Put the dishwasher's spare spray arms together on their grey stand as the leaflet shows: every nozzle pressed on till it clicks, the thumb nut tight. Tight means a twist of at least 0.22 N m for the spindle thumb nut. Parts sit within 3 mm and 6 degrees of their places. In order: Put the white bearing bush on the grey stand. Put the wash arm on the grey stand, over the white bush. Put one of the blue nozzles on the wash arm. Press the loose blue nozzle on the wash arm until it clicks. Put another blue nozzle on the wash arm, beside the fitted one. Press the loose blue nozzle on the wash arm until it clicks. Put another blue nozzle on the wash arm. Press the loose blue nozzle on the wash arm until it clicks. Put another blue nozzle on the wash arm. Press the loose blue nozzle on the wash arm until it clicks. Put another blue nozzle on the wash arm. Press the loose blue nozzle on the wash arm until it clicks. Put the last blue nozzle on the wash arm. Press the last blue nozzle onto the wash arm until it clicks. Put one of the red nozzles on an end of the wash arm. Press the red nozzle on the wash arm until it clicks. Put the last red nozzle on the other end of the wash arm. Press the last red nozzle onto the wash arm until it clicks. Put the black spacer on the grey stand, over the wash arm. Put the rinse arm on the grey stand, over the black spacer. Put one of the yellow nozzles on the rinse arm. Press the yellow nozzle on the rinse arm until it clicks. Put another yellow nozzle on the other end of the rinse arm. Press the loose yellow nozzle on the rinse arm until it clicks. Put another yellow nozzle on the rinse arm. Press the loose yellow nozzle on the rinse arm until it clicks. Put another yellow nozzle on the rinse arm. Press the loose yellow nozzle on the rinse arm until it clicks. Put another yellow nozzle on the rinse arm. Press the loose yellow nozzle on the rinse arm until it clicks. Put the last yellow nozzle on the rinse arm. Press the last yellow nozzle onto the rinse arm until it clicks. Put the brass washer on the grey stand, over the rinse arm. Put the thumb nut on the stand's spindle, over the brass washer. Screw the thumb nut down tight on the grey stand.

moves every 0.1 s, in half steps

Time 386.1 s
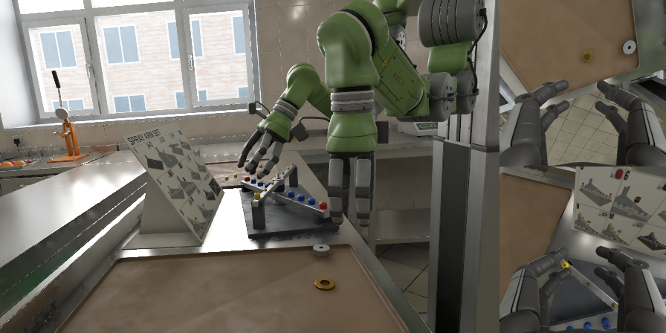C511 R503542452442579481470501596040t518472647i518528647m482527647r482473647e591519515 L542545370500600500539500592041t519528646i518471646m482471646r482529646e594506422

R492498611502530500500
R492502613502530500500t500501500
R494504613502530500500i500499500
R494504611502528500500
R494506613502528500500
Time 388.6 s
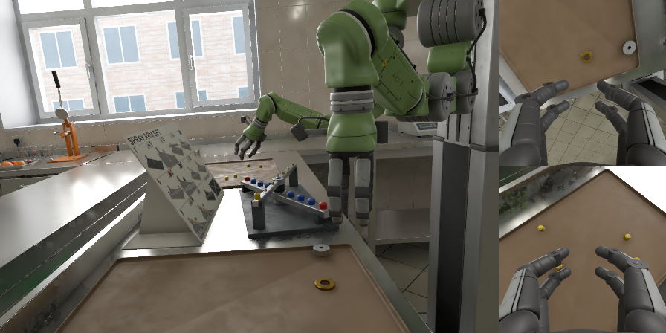C511 R495558603453580537562500578039t518473647i518527647m482527647r482472647e595531559 L542545370500600500539500592041t519528646i518471646m482471646r482529646e594506422

R498524606500510500500
R500524606500510502500
R502526600502508502500
R503528590502506500500
R504528572
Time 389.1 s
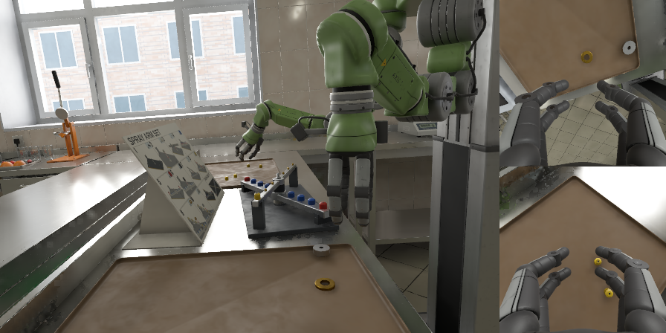C511 R495565631456580541568500573039t518473647i518527647m482527647r482472647e589529570 L542545371500600500539500592041t519528646i518471646m482471646r482529646e594506422

R505524548500502502500
R505514524
hold
hold
hold
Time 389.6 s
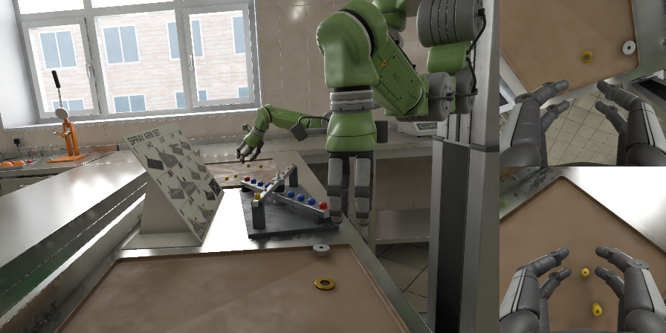C511 R495569638456580541569500573039t518473647i518527647m482527647r482472647e589528572 L542545371500600500539500592041t519528646i518471646m482471646r482529646e594506422

hold
hold
R500498498
R500498498
hold
hold
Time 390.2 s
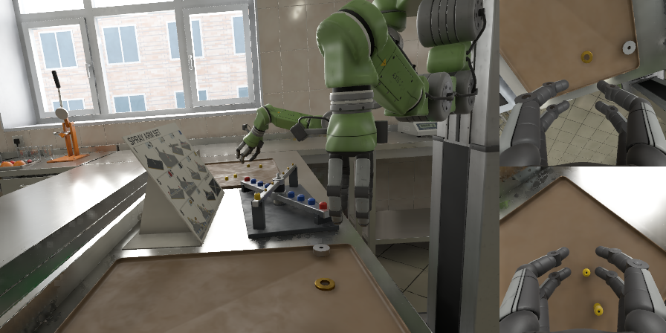C511 R495569637456580541569500573039t518473647i518527647m482527647r482472647e589528572 L542545371500600500539500592041t519528646i518471646m482471646r482529646e594506422

R506508504t500504500i500496500m500496500r500505500
R508518506t500505500i500494500m500495500r500506500
R508522504t500505500m500495500
R504520502t500505500i500494500m500495500r500506500
R502516500t500505500i500494500m500495500r500506500
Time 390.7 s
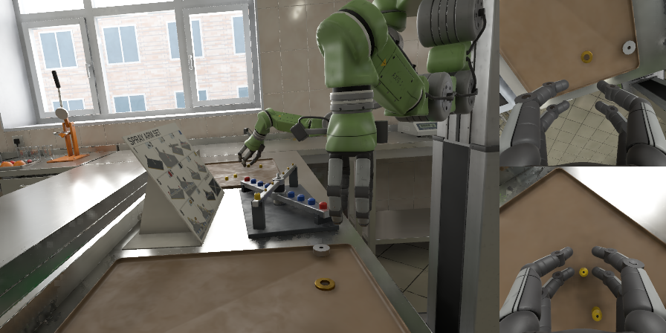C511 R496573638456580541569500573027t518478647i518522647m482522647r482478647e589529572 L542545371500600500539500592041t519528646i518471646m482471646r482529646e594506422

R502508500t500505500i500494500m500495500r500506500
Rt500505500i500494500m500495500r500506500
Rt500505500i500494500m500495500r500506500
Rt500505500i500494500m500495500r500506500
Rt500505500i500494500m500495500r500506500
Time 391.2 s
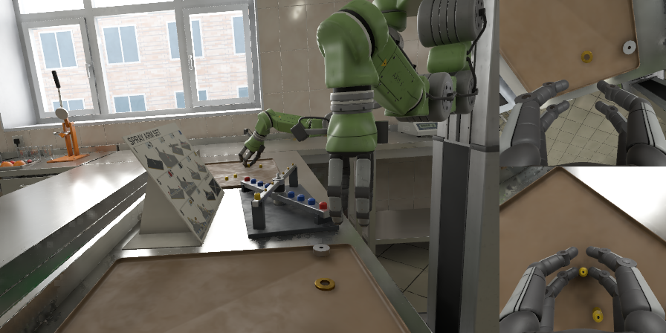C511 R496574638456580541569500573009t518487647i518512647m482515647r482486647e590530572 L542545370500600500539500592041t519528646i518471646m482471646r482529646e594506422

Rt500505500i500494500m500498500r500503500
Rt500505500i500494500m500500499r500501499
Rt500505500i500494500
Rt500505500
Rt500503498i500495497m500493498r500508497
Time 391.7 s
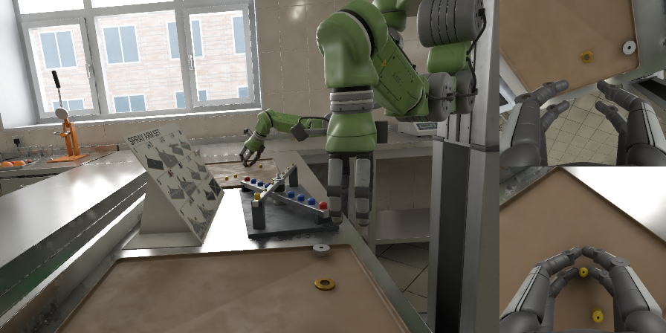C511 R496574638456580541569500573000t518493647i518506648m482516646r482486647e590530572 L542545370500600500539500592041t519528646i518471646m482471646r482529646e594506422

Rt500506496i500490494m500487496r500514495
R502496500t500502498i500495497m500493499r500508498
R498474496
R495448488m500494498
R496432466t500502499
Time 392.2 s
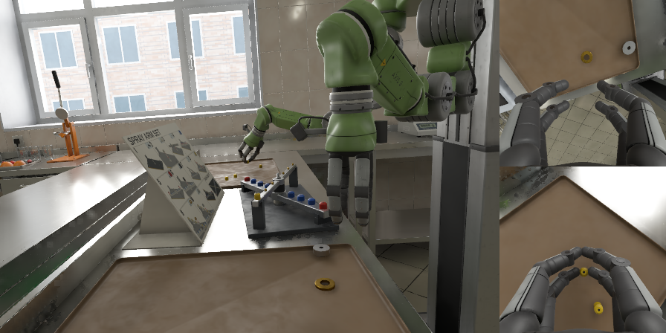C511 R495567636456580541569500573000t518493646i518505646m482515647r482488647e589529572 L542545371500600500539500592041t519528646i518471646m482471646r482529646e594506422

R499426444500502500500
R504432426500504500500
R511440413500506500500
R519450407500506498500
R523458405500506498500
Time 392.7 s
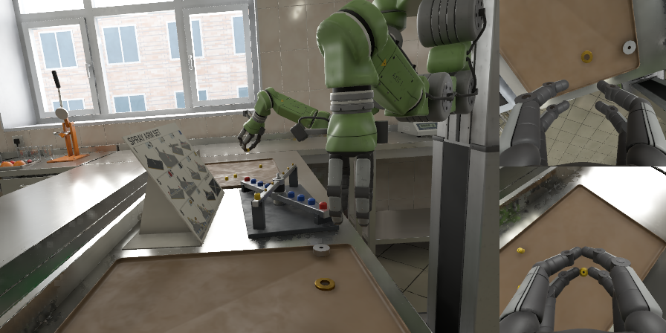C511 R498551614458579544572500570000t518492646i518505646m482515647r482488647e592528563 L542545370500600500539500592041t519528646i518471646m482471646r482529646e594506422

R527466404500506498500
R528470402498506500500
R532474402498506500500
R534478402500506498500
R534482402500506498500
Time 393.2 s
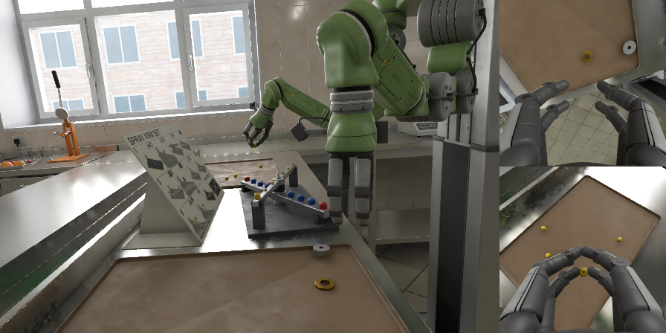C511 R506543587460579546575500566000t518492646i518505646m482515647r482488647e599529553 L542545370500600500539500592041t519528646i518471646m482471646r482529646e594506422

R536486400498506498500
R538488402498506498500
R540490404500506498500t500502499i500497498
R542494403500506500500
R544496403498506500500
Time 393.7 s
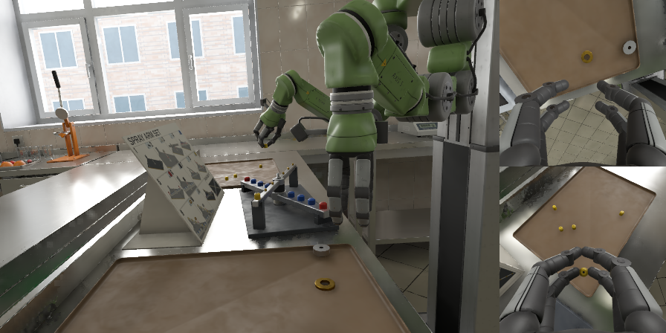C511 R517540560462579548579500562000t518492646i518506646m482515647r482488647e606527546 L542545370500600500539500592041t519528646i518471646m482471646r482529646e594506422

R547498405498506498500
R547502405500506498500i500496499
R551506407
R555510411498504498500
R557518419498504498500i500496498
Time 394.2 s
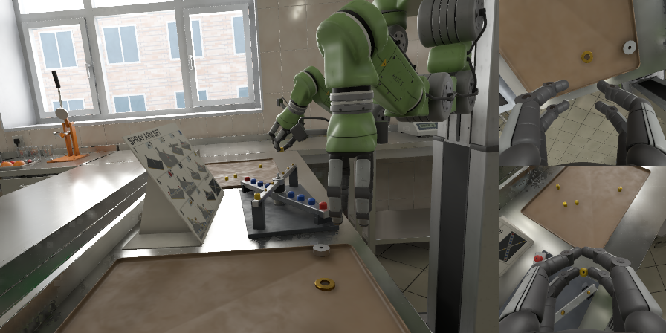C511 R530542535464579549581500558000t518492646i518505646m482515647r482488647e611525542 L542545370500600500539500592041t519528646i518471646m482471646r482529646e594506422

R558522431500504498500
R551524453
R545526473498502498500
R527518488
hold
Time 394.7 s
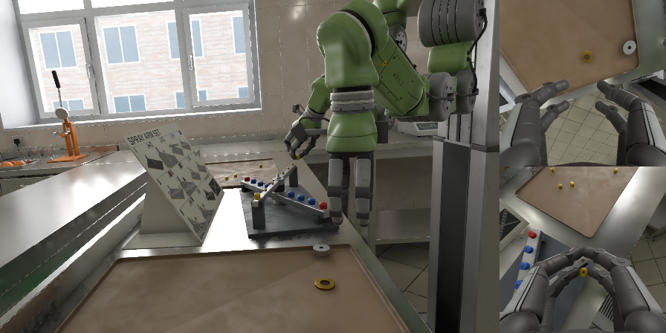C511 R541547525465579550582500557000t518492646i518505646m482515647r482488647e616524542 L542545370500600500539500592041t519528646i518471646m482471646r482529646e594506422

hold
R502498502500500500500
R502498502
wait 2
R502500504
hold
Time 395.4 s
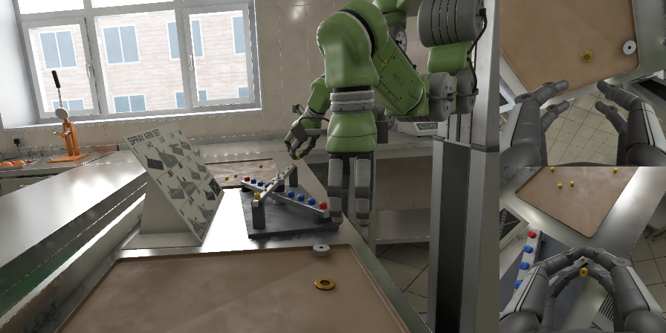C511 R541547525466580550582500557000t518492646i518505646m482515647r482488647e616524542 L542545370500600500539500592041t519528646i518471646m482471646r482529646e594506422

Ri500497499
R504500502
hold
hold
R500500504
R489502515i500496498
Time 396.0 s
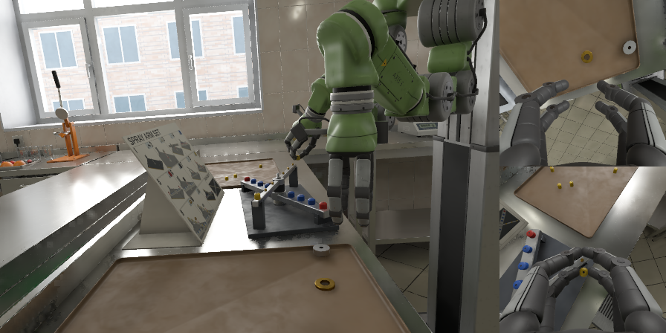C511 R541547526466580550582500557000t518492646i518506646m482515647r482488647e617524542 L542545370500600500539500592041t519528646i518471646m482471646r482529646e594506422

R479504525
R483508525
R491510519
R497510510
R500508504
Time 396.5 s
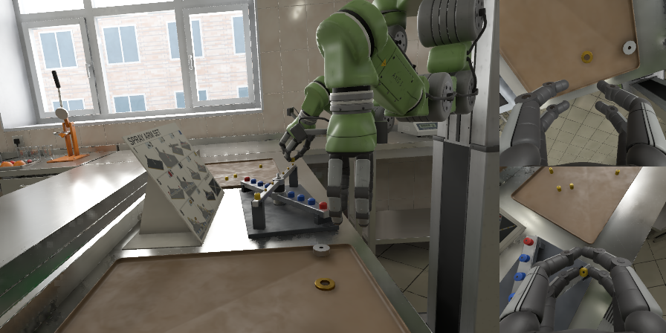C511 R537550530466580550582500557000t518492646i518505646m482515647r482488647e616527543 L542545370500600500539500592041t519528646i518471646m482471646r482529646e594506422

R502508502
R502508502
hold
hold
hold
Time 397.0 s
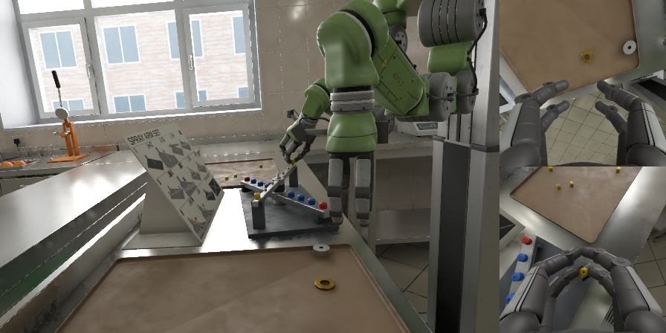C511 R537551530466580550582500557000t518492646i518505646m482515647r482488647e616528543 L542545370500600500539500592041t519528646i518471646m482471646r482529646e594506422

Rm500503499r500497499
hold
hold
Rm500504500r500496500
Rm500505500r500495500
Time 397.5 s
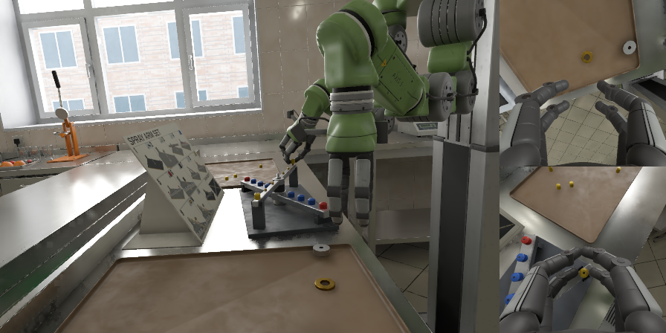C511 R537551530466580550582500557000t518492646i518505646m482518646r482484646e616528543 L542545370500600500539500592041t519528646i518471646m482471646r482529646e594506422

Rm500505501r500495501
Rr500496501
hold
hold
R502480502r500499500
R502462502
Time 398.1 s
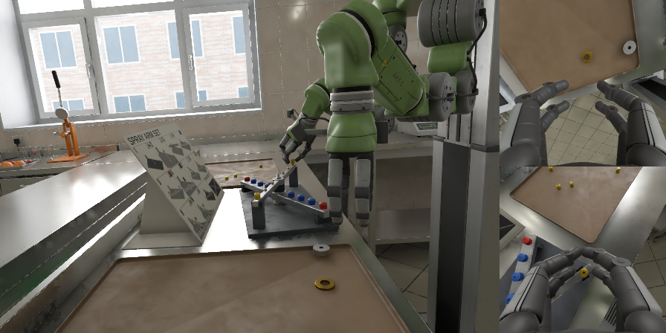C511 R537550530466580550582500557000t518492646i518505646m482522647r482479647e616527543 L542545370500600500539500592041t519528646i518471646m482471646r482529646e594506422

R502472502
R502490502
hold
hold
R504500502t500501501i500499501m500497500r500503500
R506500502t500504501m500495500r500506500
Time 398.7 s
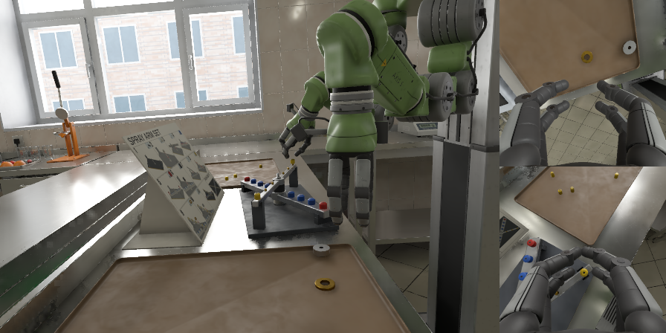C511 R537546530466580550582500557000t518492646i518506646m482522647r482479647e615525542 L542545370500600500539500592041t519528646i518471646m482471646r482529646e594506422

R506500502m500495500
Rm500495500r500506500
R502502502i500497499m500495500r500506500
Rt500502499m500495500r500506500
Rm500495500r500506500
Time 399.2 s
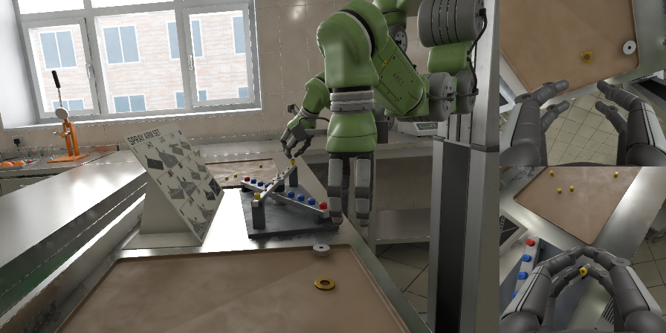C511 R537547530466579550582500557000t518494648i518507648m482515647r482488647e616525542 L542545370500600500539500592041t519528646i518471646m482471646r482529646e594506422

R502502502m500495500r500506500
Rm500495500r500506500
R502502502m500495500r500505500
R502508502m500495500
R502514502t500503498i500496498m500499499r500502499
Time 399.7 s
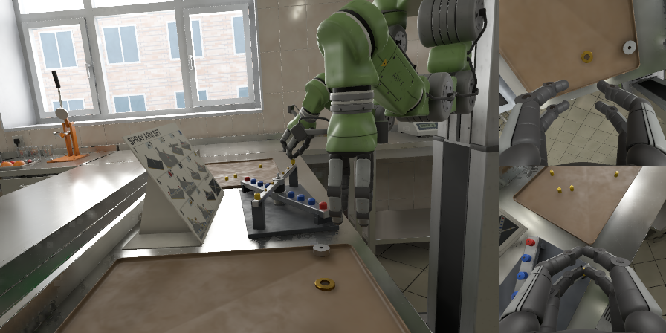C511 R537548530465579550582500557000t518494648i518507648m482509647r482494647e616526543 L542545370500600500539500592041t519528646i518471646m482471646r482529646e594506422

R502516502t500506497i500491496m500495497r500506497
R504520502
R504524504
R504526504i500492497m500494498
R504526502
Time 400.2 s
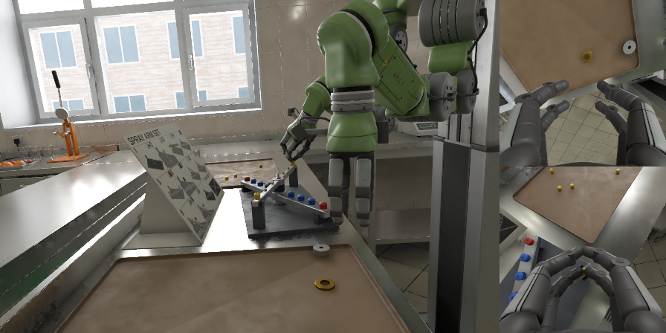C511 R537550530465579550582501557000t518494647i518506647m482510646r482493647e616527543 L542545370500600500539500592041t519528646i518471646m482471646r482529646e594506422

R506530502t500505498i500493497
R506532502
hold
Rt500504498
Ri500494497
R504528504m500494499
R504512504t500497499i500501498m500499500r500501499
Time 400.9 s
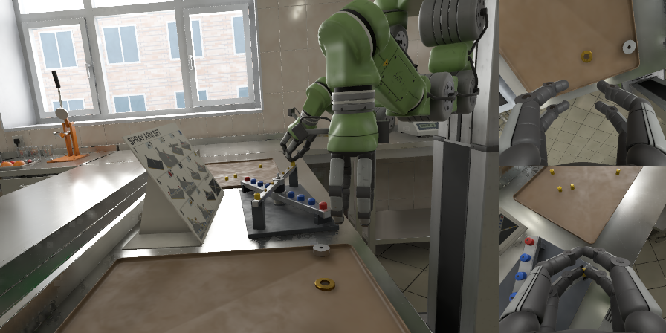C511 R537550530464579550582501557000t518494647i518506647m482510646r482493647e616528543 L542545370500600500539500592041t519528646i518471646m482471646r482529646e594506422

R504492502t500485500i500513500m500509501r500489500
R500466500t500478500i500522500m500517501r500481500
R490442503t500481500m500517501r500481501
R475442525500498500500r500487500
R459452554i500505500
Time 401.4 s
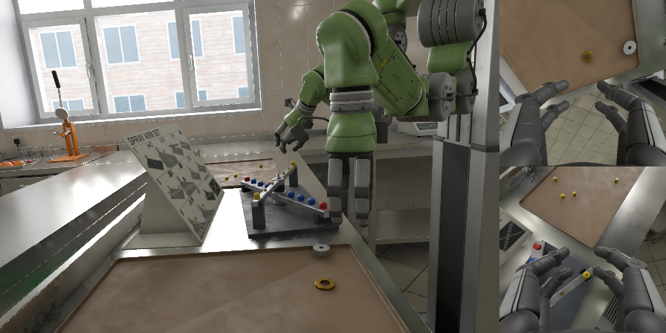C511 R534540532465580550582500558038t518472647i518527647m482525647r482475647e613522541 L542545370500600500539500592041t519528646i518471646m482471646r482529646e594506422

R448470577500496500500
R447488591500494502500t500501500
R451502597500494502500
R458508599500494502500i500499500
R460512598500492502500
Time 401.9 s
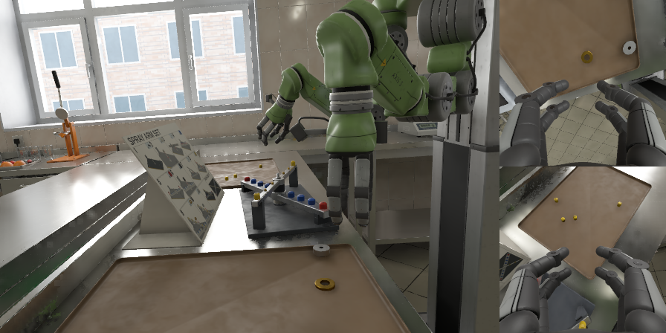C511 R520538555464580548579499561039t518472647i518528647m482527647r482473646e607525545 L542545370500600500539500592041t519528646i518471646m482471646r482529646e594506422

R462514598500492502500
R464518598502494502500
R466524600502494502500
R468526600500492502500
R470528600500492502500
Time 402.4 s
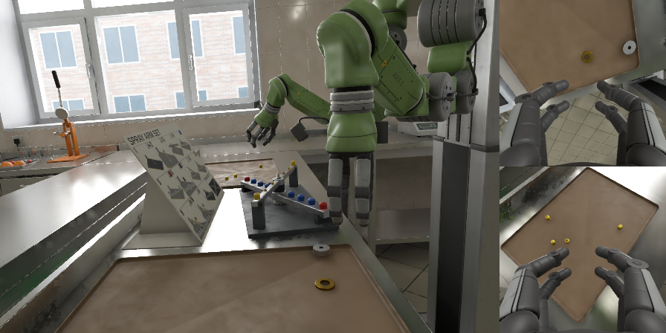C511 R509543582461580545575499566038t518473647i518527647m482527647r482473646e602529551 L542545370500600500539500592041t519528646i518471646m482471646r482529646e594506422

R474530600500492502500
R478532599500492502500
R482536599500490504500
R486540599500490502500
R494544599500492502500
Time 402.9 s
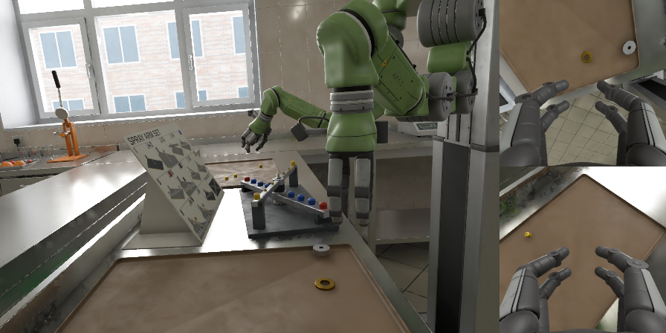C511 R503553609457580542570500572038t518473647i518527647m482527647r482473646e598530560 L542545370500600500539500592041t519528646i518471646m482471646r482529646e594506422

R504550596502492502500
R517554583502492502500
R530554568500494502500
R539546546500496502500
R541536524
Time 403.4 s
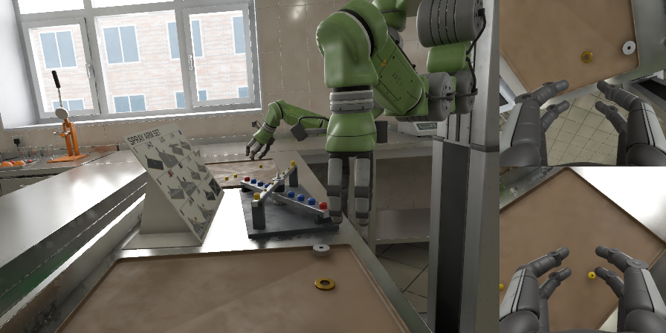C511 R508566629454580539565500576038t518473647i518527647m482527647r482473646e601533566 L542545371500600500539500592041t519528646i518471646m482471646r482529646e594506422

R527518508
hold
hold
hold
R502500502
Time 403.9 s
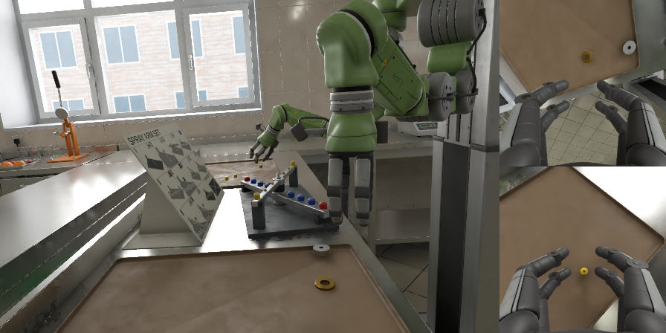C511 R511569630454580539565500576038t518473647i518527647m482527647r482473646e603534565 L542545370500600500539500592041t519528646i518471646m482471646r482529646e594506422

hold
R504504502t500505500i500494500m500494500r500505500
R504514502
R504520502t500505500i500494500m500494500
R502522502t500505500i500494499m500494499r500505500
